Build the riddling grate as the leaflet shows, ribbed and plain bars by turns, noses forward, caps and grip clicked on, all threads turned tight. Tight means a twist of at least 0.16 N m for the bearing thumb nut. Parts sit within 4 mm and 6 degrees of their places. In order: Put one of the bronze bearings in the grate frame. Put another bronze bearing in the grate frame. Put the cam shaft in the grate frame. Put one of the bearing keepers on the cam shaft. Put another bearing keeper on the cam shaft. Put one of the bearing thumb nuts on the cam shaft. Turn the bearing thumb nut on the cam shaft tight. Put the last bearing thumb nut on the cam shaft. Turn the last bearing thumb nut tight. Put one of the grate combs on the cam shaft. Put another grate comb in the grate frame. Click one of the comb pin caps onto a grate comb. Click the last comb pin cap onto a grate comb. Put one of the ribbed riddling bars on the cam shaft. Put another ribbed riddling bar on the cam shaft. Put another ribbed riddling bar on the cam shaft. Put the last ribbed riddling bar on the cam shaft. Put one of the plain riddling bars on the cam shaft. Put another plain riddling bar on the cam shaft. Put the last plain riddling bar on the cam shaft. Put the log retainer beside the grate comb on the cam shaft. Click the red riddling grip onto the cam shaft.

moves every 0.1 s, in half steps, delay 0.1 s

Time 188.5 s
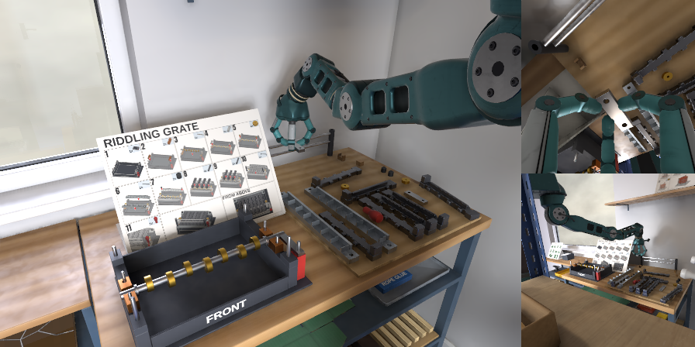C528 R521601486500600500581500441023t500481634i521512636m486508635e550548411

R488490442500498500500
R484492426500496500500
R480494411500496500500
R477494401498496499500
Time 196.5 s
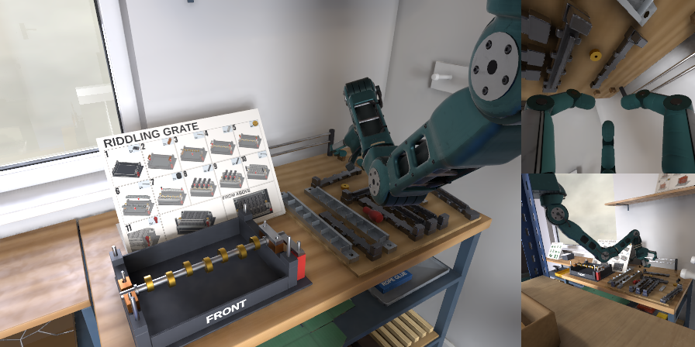C528 R567606482500574568445444561041t500471637i525514636m475514637e562577393

R547500487464460467500
R548502484462458471500
R547504481461456475500
R549506477464452478500
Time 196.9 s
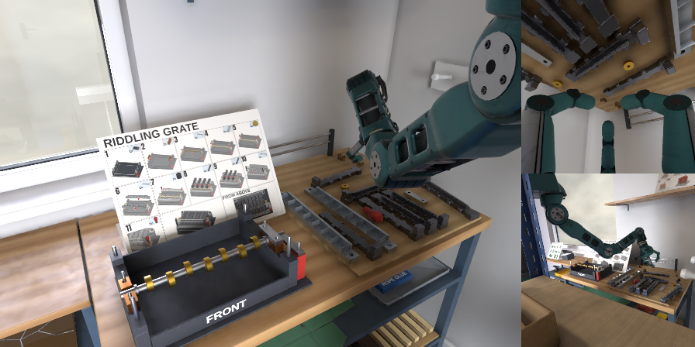C528 R577607479502588547418475551041t500471637i525514636m475514637e564571398

R551506478467448481500
R551508476470446483500
R554508475471444486500
R553510477474442489500
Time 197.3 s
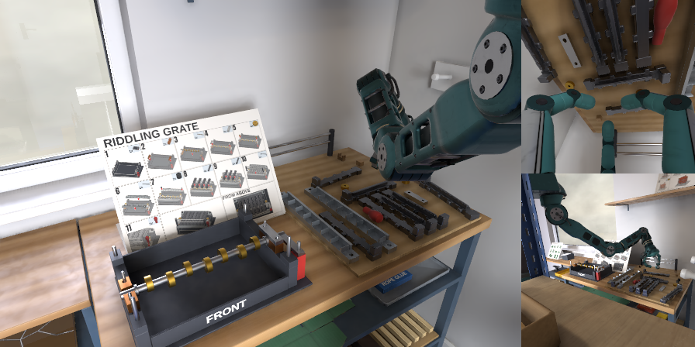C528 R587608474503597525402497521041t500471637i525514636m475514637e568569400

R554512480477440492500
R557520483481440494500
R562526487484442497500
R560534493487450499500
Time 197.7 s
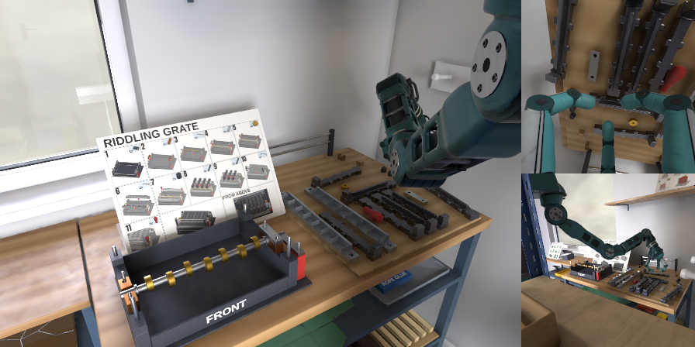C528 R599611469502600508402503478041t500471637i525514636m475514637e574572397

R548544499491466501500
R532548503495482502500
R516538503497494501500
R504524502
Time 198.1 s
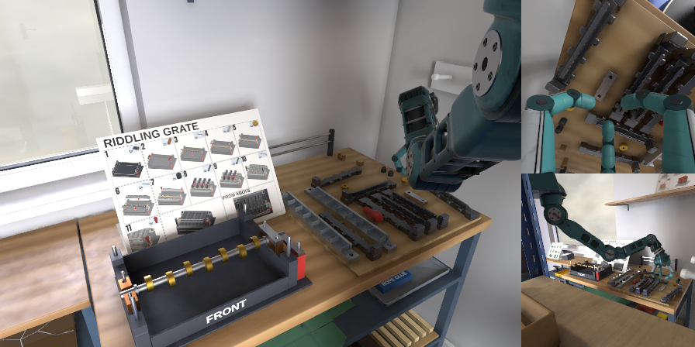C528 R609620469500600501412500453041t500471637i525514636m475514637e580572396

R500512500
hold
hold
hold
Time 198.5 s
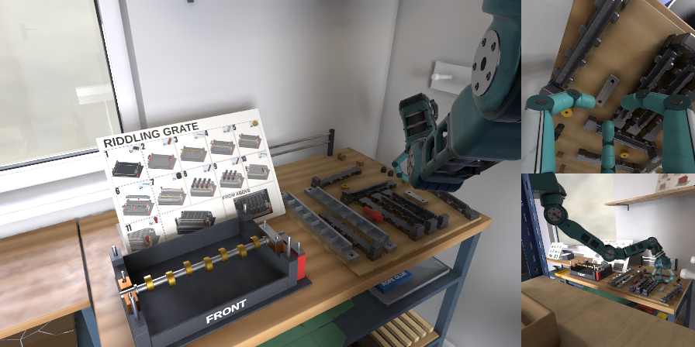C528 R610623469500600500412500453041t500471637i525514636m475514637e580572396

R500510500
R500522500
R501536498
R501542498
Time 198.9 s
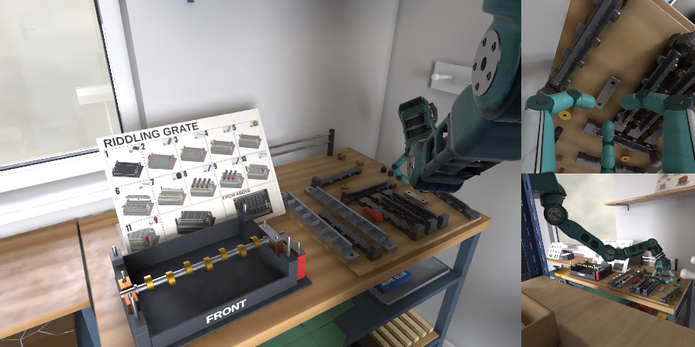C528 R610626469500600501412500453041t500471637i525514636m475514637e580573396

R501544498
R500538500
R500530500
R500520500
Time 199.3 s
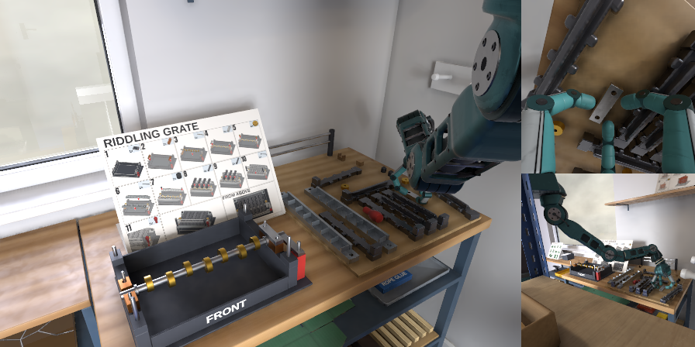C528 R610635468500600500412500453041t500471637i525514636m475514637e580573396

hold
hold
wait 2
R500502500
Ri501501500
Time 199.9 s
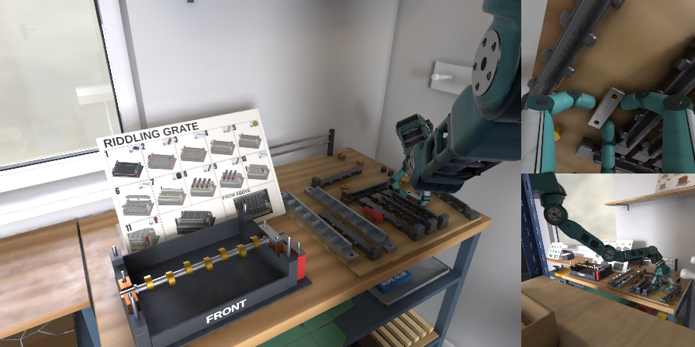C528 R610636469500600501412500453041t500471637i525514636m475514637e580573396

R500502500
R498502499t500505500i496498500m505497500
hold
Rt500505500
R500502500t500503500i496498500m504497500
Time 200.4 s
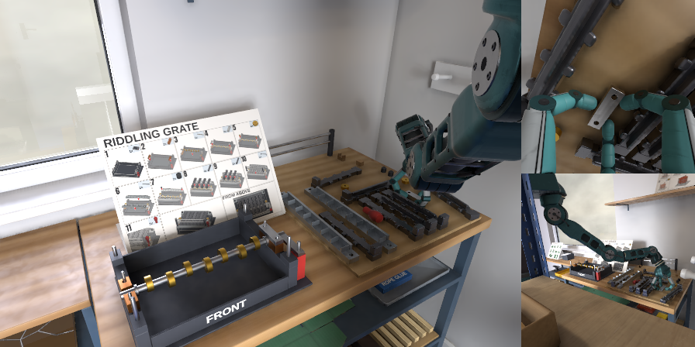C528 R610637469500600500412500453035t500474637i523513636m478513637e580573396

Rt500503500i496498500m505497500
Rt500499500i496498500m501500500
R500504500t500498500i496498500
Ri496497500
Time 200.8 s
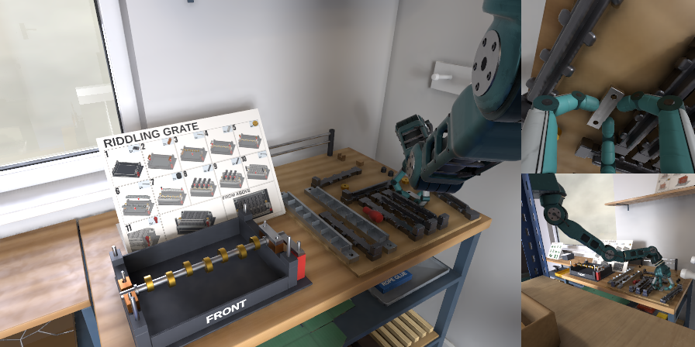C528 R610637469500600501412500453028t500477637i519511637m482511637e580573396

Ri496498500
Rt500502499i499500499m502499499
Rt500505498i497498497m505497497
Rt500508497i494496496m509495495
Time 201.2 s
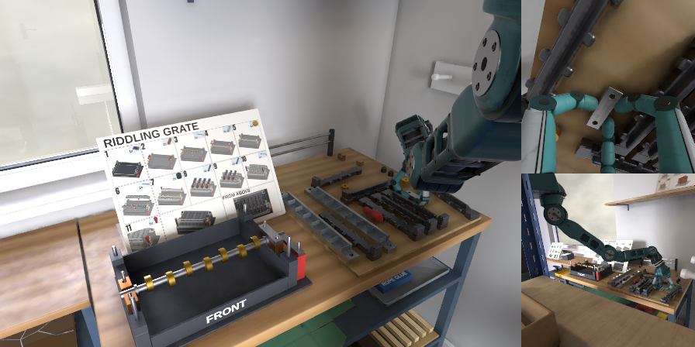C528 R610637468500600501412500453027t500475636i516509636m481511636e580573396

Rt500508497i492495495m509495495
R500500500t500508497
hold
hold
R500488500m505496496
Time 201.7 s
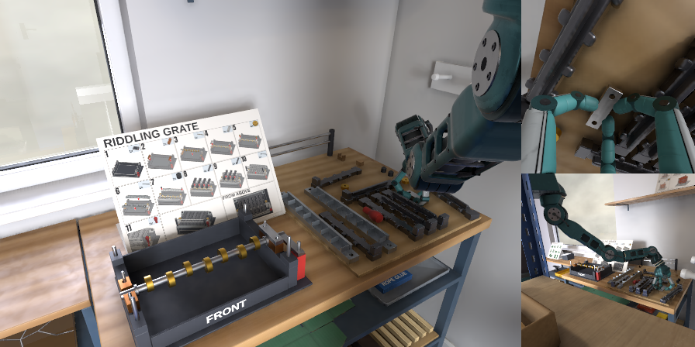C528 R610637468500600501412500453022t500476636i515508635m485509635e580573396

R497476501498502499500
R488464502499512502500
R472458503499524506500
R450456505501536509500t500509495i494495496m505496497
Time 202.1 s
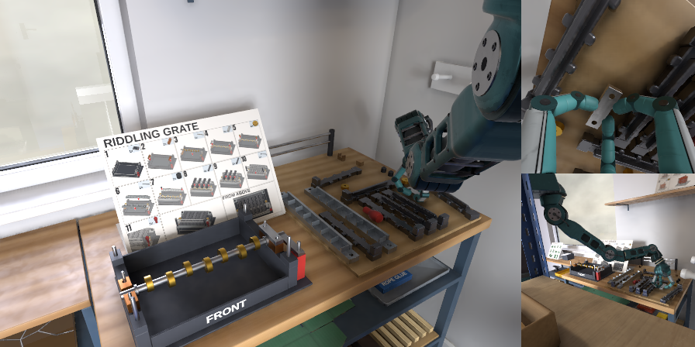C528 R609633468500600500410500456022t500476636i514508635m485508635e580572396

R430460507501546509500i494495496m504496497
R413468506501550507500i495495496m504496497
R399472507501552507500i495495495m504496496
R389478505502554505500i495495495m504496496
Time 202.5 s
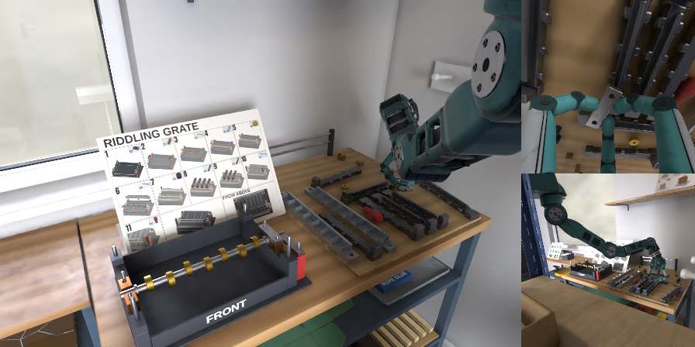C528 R595625470494600502401494485022t500476636i514508636m485508635e574569400

R388482502502554505500i495495495m504496497
R387488499502552505500i495495495m504495497
R384490500504552506500i495494495m504495497
R387496499504552506500i495494495m504495497
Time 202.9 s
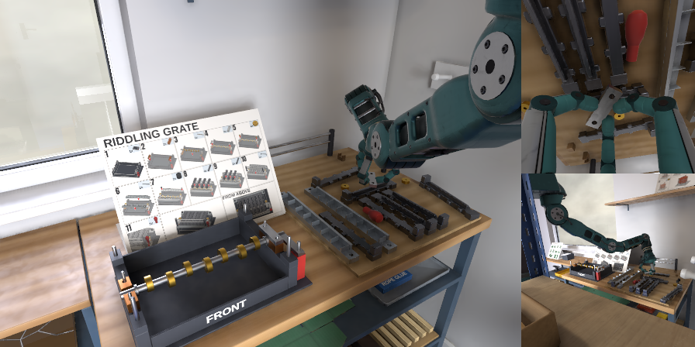C528 R572621471492599508403490523022t500476636i514508635m485508635e563564404

R388502498503554508500i495494496m504495497
R392506497504554511500i495494496m504495497
R394506498505552513500i495494496m503495497
R399506496504552515500i495494495m503495497
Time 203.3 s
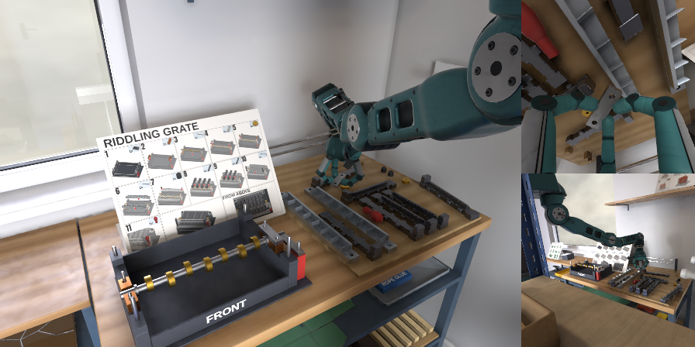C528 R549622470491599514419485557021t500476636i514508636m485508635e552556408

R405504494506552518500i496494495m503495497
R406502490506552518500i496494495m503495497
R408500487504554517500i496494495m503495497
R408494480498554514500i496494496m503495497
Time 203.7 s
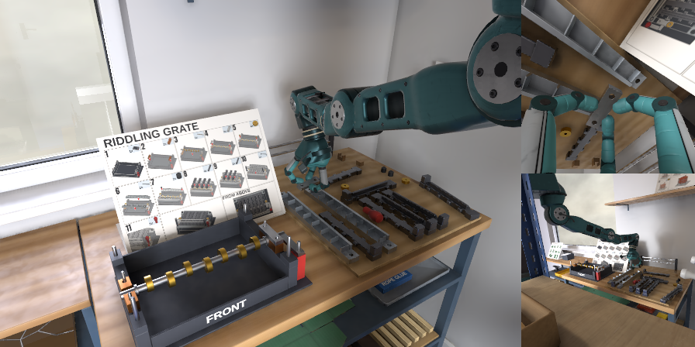C528 R528623469488597522448475582021t500476636i514508635m485508635e544550409

R409492474494552513500i496494496m503495497
R408486467491552511500i496494496m503495497
R406482460487552510500t500509495i496494496m502495497
R405476453485550509500i496493496m502495497
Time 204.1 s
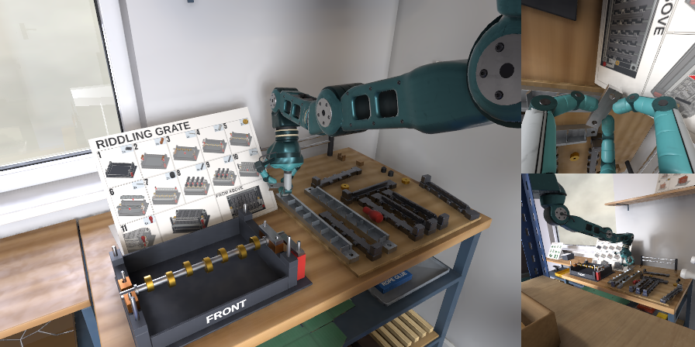C528 R509621464488596524485474595021t500476636i514508635m486508635e537548407

R405476446484548506500i496493496m502495497
R409478439487544505500i496493496m502495498
R409480433489540504500i497493496m502495498
R417482425490536502500i497493496m502495498
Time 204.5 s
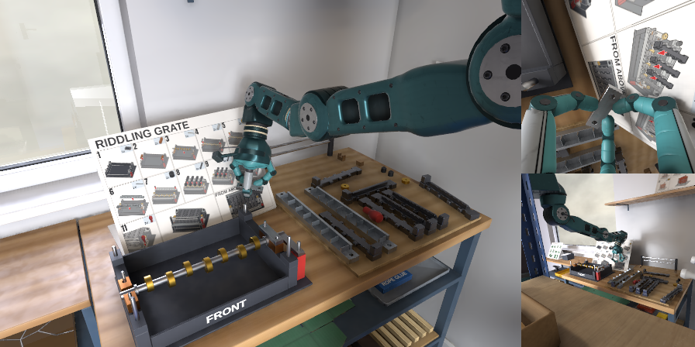C528 R489616453491598518520484597021t500476636i514508636m485508635e529550402

R423482421490532502500i497493496m502495498
R428484415493528501500i497493496m502495498
R434486411496524500500i497493496m502495498
R436488405496520498500i497493496m502495498
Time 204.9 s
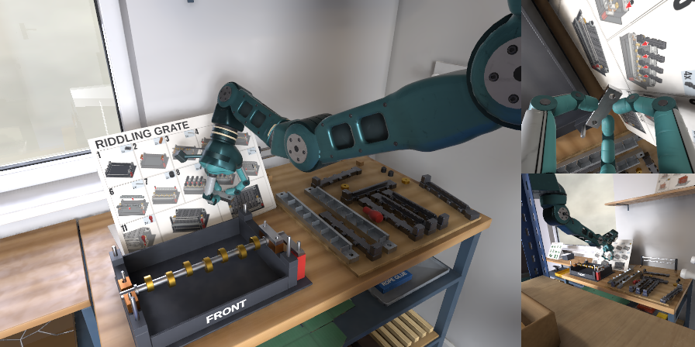C528 R472613437494599514542490590021t500476636i514508636m485508636e523560392

R439490404496520498500i497493496m501495497
R442490401496520498500t500509494i497493496m501495497
R445490400496520498500i497493496m501494497
R450490398496520498500i497493496m501494498
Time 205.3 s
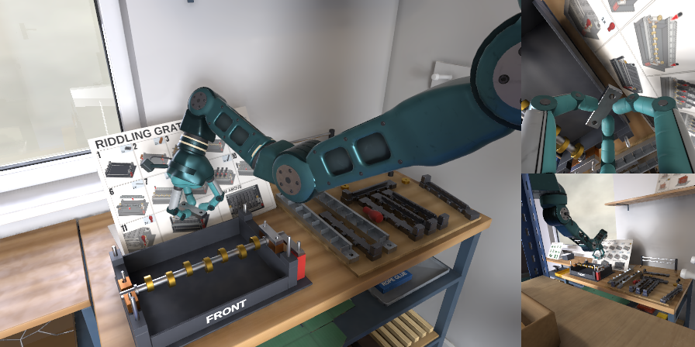C528 R459611417497599512555491583021t500476636i514508636m485508635e517567380

R452492399496522498500t500509495i497493496m501494498
R455492396494524498500i497493496m501494498
R458492395494526499500i497493496m501494498
R462494397491530501500i497493496m501494498
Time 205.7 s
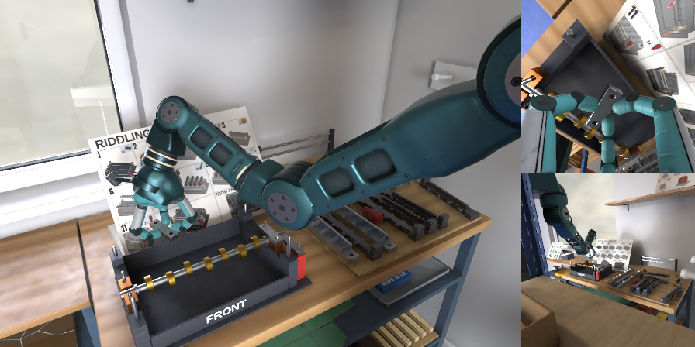C528 R449609395501600510567492574021t500476636i514508635m485508635e513572369

R466498401490530502500i497493496m501494498
R472502414490530502500i497493496m501494498
R480508430490528502500i497493496m501494498
R487514453490520502500i497493496m501494498
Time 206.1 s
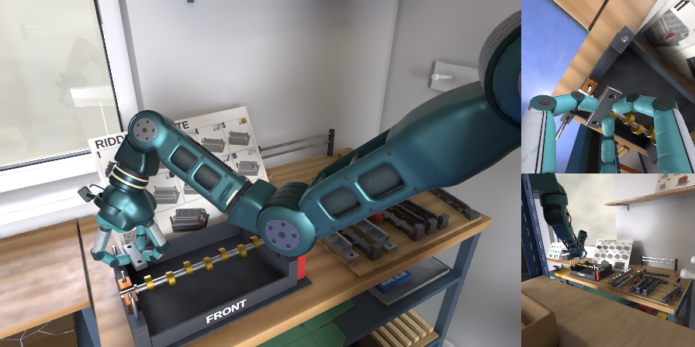C528 R442608375501600504581497558021t500476636i514508635m485508635e511575358

R493514475495512502500i497493496m501494498
R498510490i497493496m501494498
Ri497493496m501494498
Ri497493496m501494498
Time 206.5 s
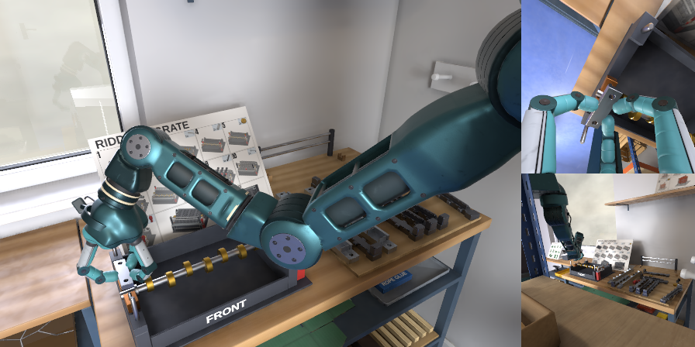C528 R440611368500600499587500549021t500476636i514508635m485508635e512578355

Ri497493496m501494498
Ri497493496m501494498
R501502498501500498500i497493496m501494498
R501506498503500497500i497493496m501494498
R501508498504500495500i497493496m501494498
R503508499505498493500i497493496m501494498
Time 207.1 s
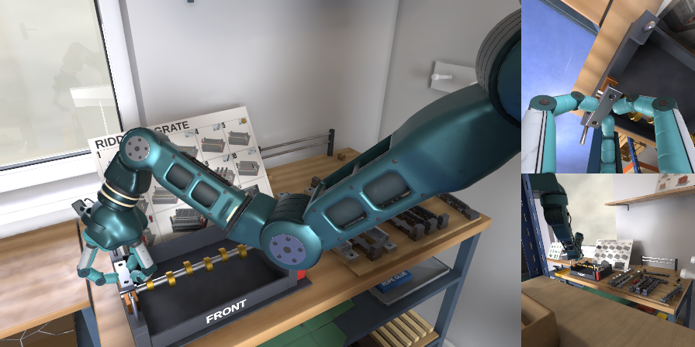C528 R440612368502600500587499549021t500476636i514508635m485508635e512578355

R501508498i497493496m501494498
R501510498i497493496m501494498
R501514498i497493496m501494497
R501516498i497493497m501494497
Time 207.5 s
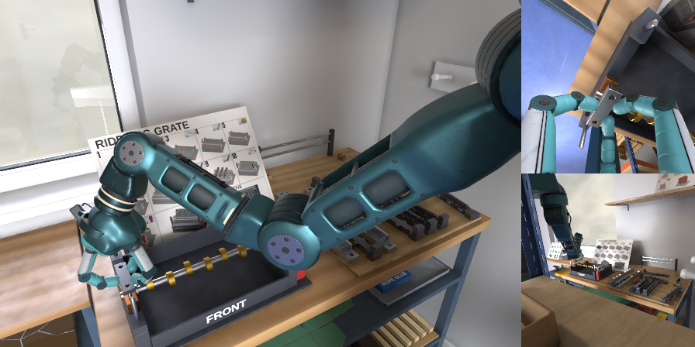C528 R440613368504600503586495550021t500476635i514508635m485508636e511577354

R501518498i498493497m501494497
R500500500i498493498m501494498
Ri498494498m501494498
Ri498494497m501494498
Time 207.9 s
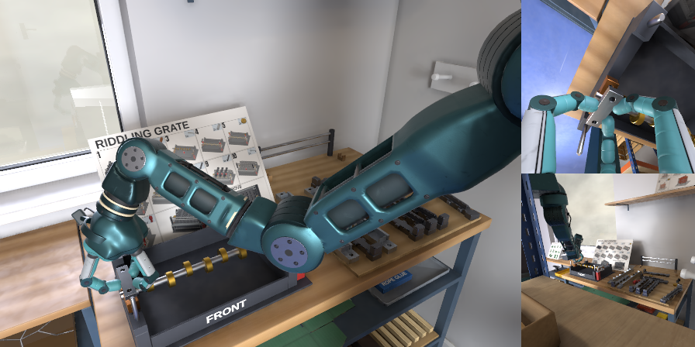C528 R440615367505600502586495550021t500476635i514508635m485509635e512578354

Ri498494497m501494498
Ri498494497m501494498
Ri498493497m501494498
R500500500i498493497m501494498
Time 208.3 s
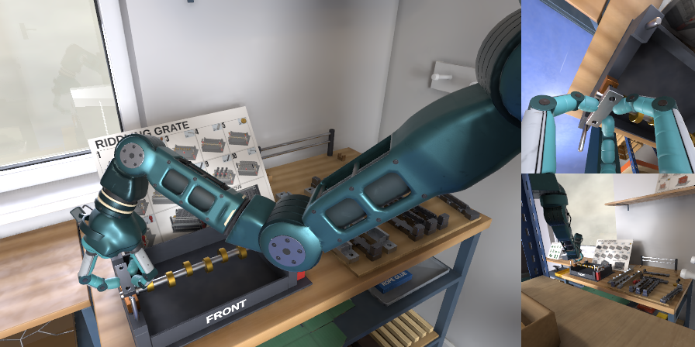C528 R440614367504600502586495550021t500476635i514508635m485509635e511577354

R503502497502500501500i498494497m501494498
R504504495i498493497m501494498
R503508497i498493497m501494498
R501510498i498493497m501494498
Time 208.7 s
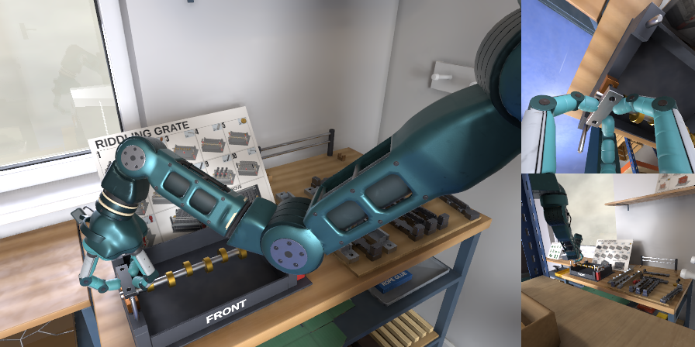C528 R441615367504600503586495550021t500476635i514508635m485509635e512578353

R501512498i498493497m501494498
R501510498i498493497m501494498
R501510498i498493497m501494498
R503512497i498493497m501494498
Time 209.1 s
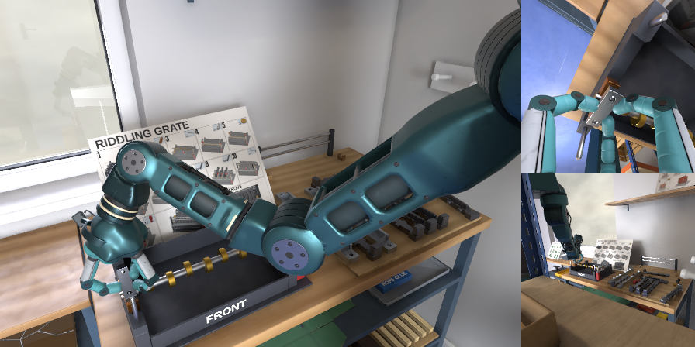C528 R440617367504600503586495550021t500476635i514508635m485509635e513579353

R503512497i498493497m501494498
R501508498i498493497m501494498
R501504498i498493496m501494498
Ri498493496m501494499
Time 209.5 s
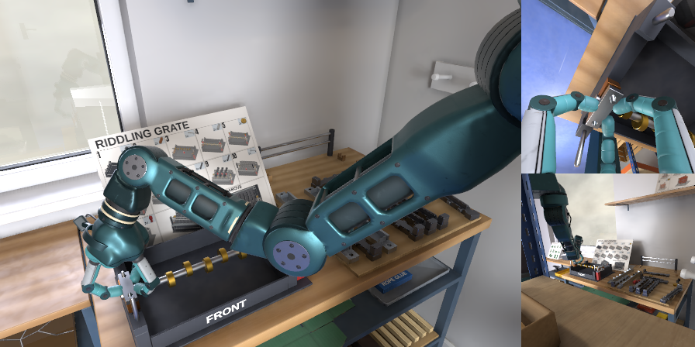C528 R440619367504600503586495550021t500476635i514508636m485509635e513579353

Rt500508498i494496495m507496496
R501502498
Rt500504498i496498497m504498498
R501502498t500501499i499500500m501500500
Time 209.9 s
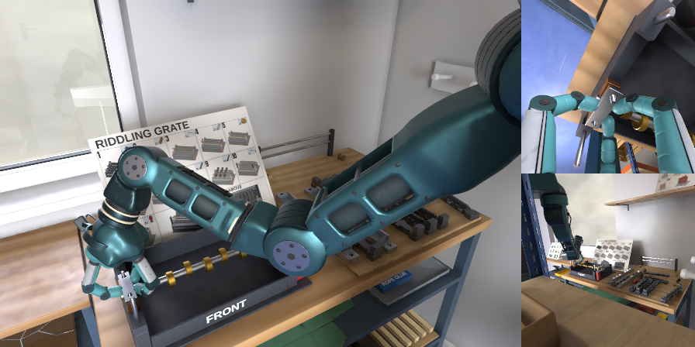C528 R441619367504600503586495550021t500476636i513508636m486508634e513579353

Rt500500499i501501500m499501500
Rt500499499i502501500m498501500
Rt500498499i503502500m497502500
Rt500498499i503502500m497502500
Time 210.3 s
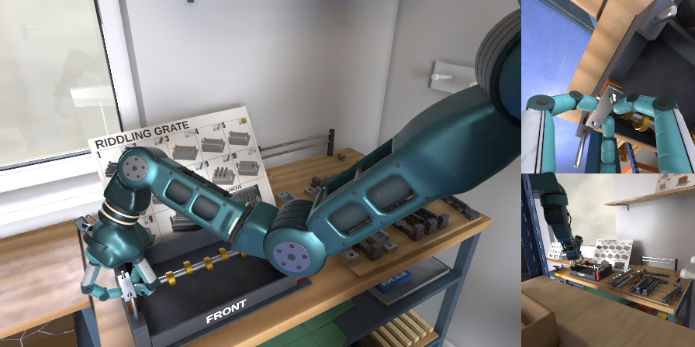C528 R441619367504600503586495550024t500474635i515508635m484509634e513579353

Rt500493501i512507501m490506501
hold
Rt500497501i508504500m493504501
Rt500502500i503502500m497502501
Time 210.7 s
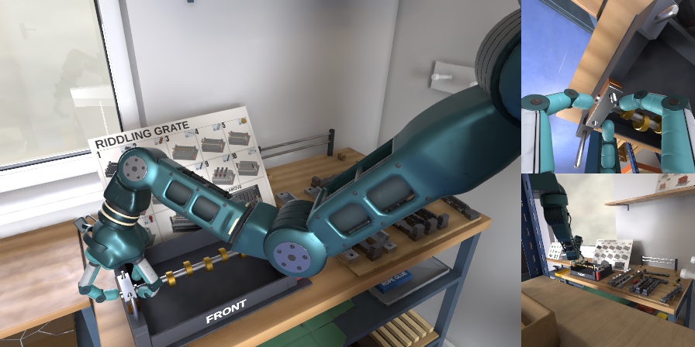C528 R441619367504600503586495550043t500468636i525514636m476514635e513579353

R500494500t500503500
R500482500
R500466500
R500452500
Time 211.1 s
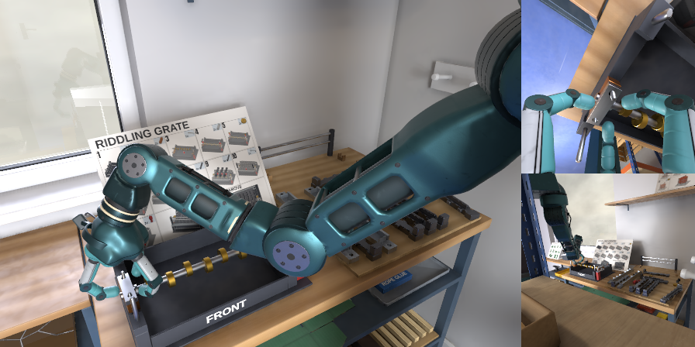C528 R441617367504600503586495550043t500470636i526515636m474515636e513579353

R500448500
R500454500
R500470500
R500486500
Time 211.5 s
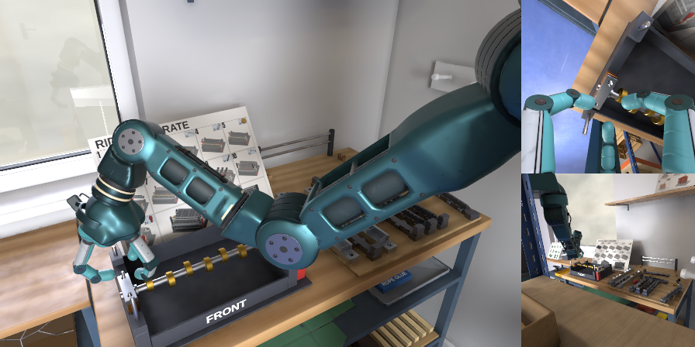C528 R441607367504600503586495550043t500470636i526515636m474515636e510576354

hold
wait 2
Rt500498502i501501502m499501502
Rt500488510i510506510m490506510
Rt500473516i527515517m473516517
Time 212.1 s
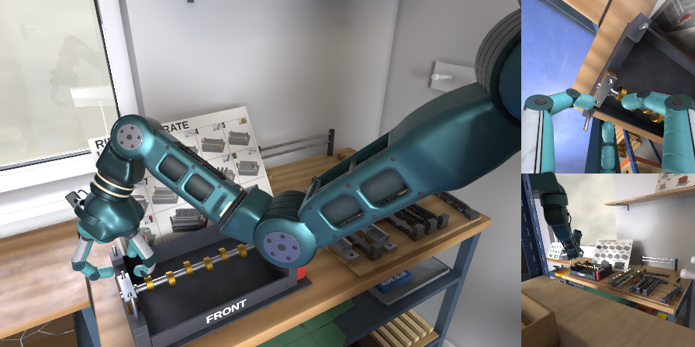C528 R441606367504600503586495550045t500469637i527515637m473515637e510576354

Rt500455515i536521515m464521515
Rt500460507i533519507m467519507
Rt500474500i522513500m478513500
Rt500488498i513507498m487507498
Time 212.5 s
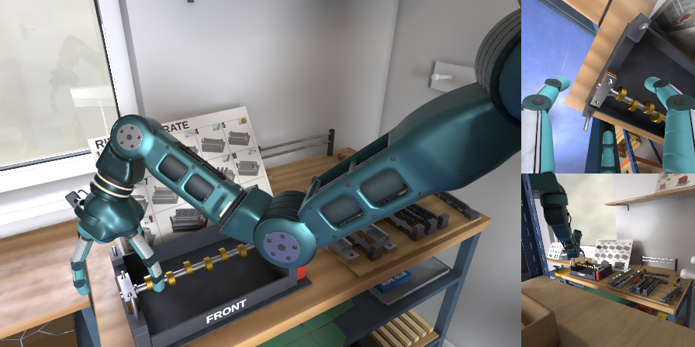C528 R441606367504600503586495550133t500424654i564537654m436537654e510576354

hold
hold
Rt500499500
hold
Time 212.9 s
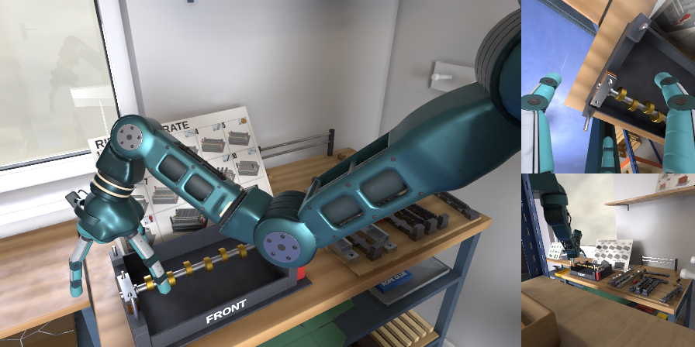C528 R441606367504600503586495550148t500416652i573542652m427542653e510576354

R506496507t500508500i495497500m504498500
R518492519500502500500t500513500i491495500m509495500
R533488534500506500500i490494500m510494500
R545488548500510500500t500508500i490494500m509495500
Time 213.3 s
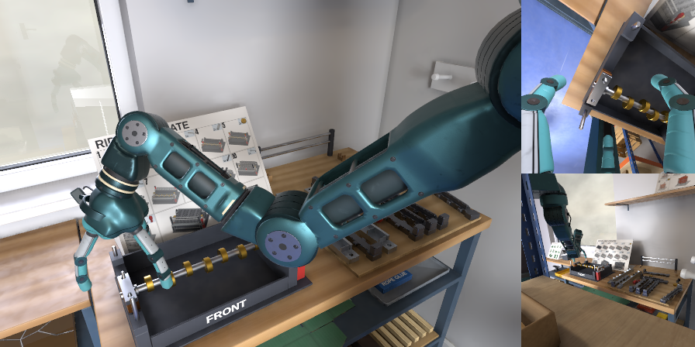C528 R443605369504600503587495549136t500425653i566538653m433538653e510576355

R556492563500514500500t500505500i490494500m509495500
R565494578500522500500t500505500i490494500m510494500
R570494586500528500500t500505500i490494500m509495500
R568496590498530499500t500506500i490494500m509495500
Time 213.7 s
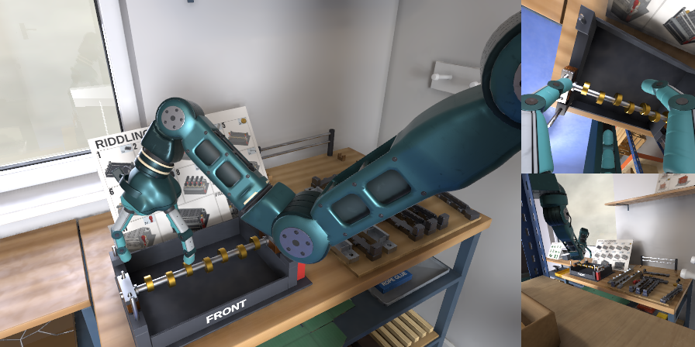C528 R455603383504600503593496538113t500433653i554531653m445532653e517579360

R566496594500532500500t500507500i490494500m510494500
R566498596500532500500t500508500i490494500m510494500
R564498595500532500500t500508500i490494500m510494500
R565498593500530500500t500509500i490494500m510494500
